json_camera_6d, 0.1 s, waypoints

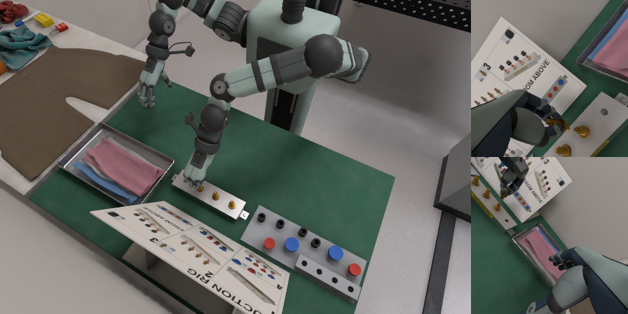R -232 -190 854, 2 52 86, -50 74 -44, 81, tips 12 -11 103, 18 88 105, 4 90 105, -11 90 102. L -107 64 777, 1 52 85, 49 -75 45, 5, tips 12 -28 104, 20 -45 105, 5 -47 105, -8 -36 47. Base. Camera 802, -1 -52 -85
{"right": {"position": [-0.232, -0.190, 0.854], "rotation": [0.865, 0.422, -0.271, -0.502, 0.745, -0.441], "gripper": 0.081, "thumb": [0.012, -0.011, 0.103], "index": [0.018, 0.088, 0.105], "middle": [0.004, 0.090, 0.105], "ring": [-0.011, 0.090, 0.102]}, "left": {"position": [-0.107, 0.064, 0.777], "rotation": [-0.872, -0.412, 0.263, 0.489, -0.746, 0.453], "gripper": 0.005, "thumb": [0.012, -0.028, 0.104], "index": [0.020, -0.045, 0.105], "middle": [0.005, -0.047, 0.105], "ring": [-0.008, -0.036, 0.047]}, "base": [0.000, 0.000, 0.000]}

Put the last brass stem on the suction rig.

{"right": {"position": [-0.232, -0.190, 0.854], "rotation": [0.865, 0.418, -0.279, -0.502, 0.741, -0.446], "gripper": 0.081, "thumb": [0.012, -0.011, 0.103], "index": [0.018, 0.089, 0.104], "middle": [0.003, 0.089, 0.106], "ring": [-0.011, 0.090, 0.102]}, "left": {"position": [-0.143, 0.046, 0.796], "rotation": [-0.870, -0.418, 0.263, 0.494, -0.740, 0.458], "gripper": 0.000, "thumb": [0.014, -0.039, 0.101], "index": [0.019, -0.041, 0.103], "middle": [0.005, -0.040, 0.102], "ring": [-0.008, -0.035, 0.048]}, "base": [0.000, 0.000, 0.000]}
